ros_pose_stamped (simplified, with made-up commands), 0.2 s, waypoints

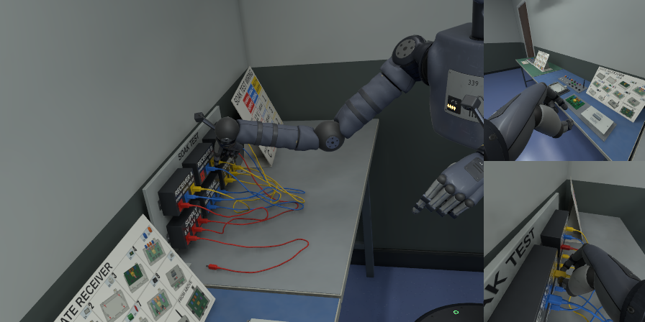R 569 -605 178, 32 -40 -86, -80 -60 -2, 1, tips 13 36 123, 16 59 126, 7 45 63, -10 43 56, -22 42 51. L 531 279 385, 41 -53 -74, -89 -40 -21, 11, tips 15 -28 124, 15 -65 126, 6 -43 74, -10 -40 66, -22 -39 59. Base. Camera 1181 953 953, -37 -82 -43, -87 47 -15
right_pose: {position: {x: 0.5694, y: -0.6050, z: 0.1778}, orientation: {x: 0.862, y: -0.431, z: 0.244, w: 0.113}}
right_gripper: {position: 0.0011}
right_thumb: {thumb_x: 0.0130, thumb_y: 0.0361, thumb_z: 0.1232}
right_index: {index_x: 0.0156, index_y: 0.0592, index_z: 0.1255}
right_middle: {middle_x: 0.0069, middle_y: 0.0451, middle_z: 0.0626}
right_ring: {ring_x: -0.0102, ring_y: 0.0428, ring_z: 0.0562}
right_little: {little_x: -0.0219, little_y: 0.0417, little_z: 0.0507}
left_pose: {position: {x: 0.5314, y: 0.2791, z: 0.3849}, orientation: {x: 0.764, y: -0.536, z: 0.343, w: 0.103}}
left_gripper: {position: 0.0108}
left_thumb: {thumb_x: 0.0148, thumb_y: -0.0282, thumb_z: 0.1242}
left_index: {index_x: 0.0154, index_y: -0.0647, index_z: 0.1257}
left_middle: {middle_x: 0.0062, middle_y: -0.0433, middle_z: 0.0740}
left_ring: {ring_x: -0.0096, ring_y: -0.0398, ring_z: 0.0657}
left_little: {little_x: -0.0217, little_y: -0.0394, little_z: 0.0594}
base: {forward: 0.0000, left: 0.0000, turn_left: 0.000}

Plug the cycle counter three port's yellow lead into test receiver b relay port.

right_pose: {position: {x: 0.5704, y: -0.6054, z: 0.1767}, orientation: {x: 0.862, y: -0.429, z: 0.245, w: 0.112}}
right_gripper: {position: 0.0000}
right_thumb: {thumb_x: 0.0230, thumb_y: 0.0621, thumb_z: 0.1112}
right_index: {index_x: 0.0220, index_y: 0.0294, index_z: 0.1112}
right_middle: {middle_x: 0.0069, middle_y: 0.0452, middle_z: 0.0633}
right_ring: {ring_x: -0.0105, ring_y: 0.0423, ring_z: 0.0558}
right_little: {little_x: -0.0215, little_y: 0.0417, little_z: 0.0507}
left_pose: {position: {x: 0.5334, y: 0.2769, z: 0.3845}, orientation: {x: 0.765, y: -0.537, z: 0.341, w: 0.103}}
left_gripper: {position: 0.0109}
left_thumb: {thumb_x: 0.0151, thumb_y: -0.0278, thumb_z: 0.1242}
left_index: {index_x: 0.0152, index_y: -0.0645, index_z: 0.1256}
left_middle: {middle_x: 0.0061, middle_y: -0.0434, middle_z: 0.0742}
left_little: {little_x: -0.0215, little_y: -0.0394, little_z: 0.0594}
base: {forward: 0.0000, left: -0.0001, turn_left: 0.000}
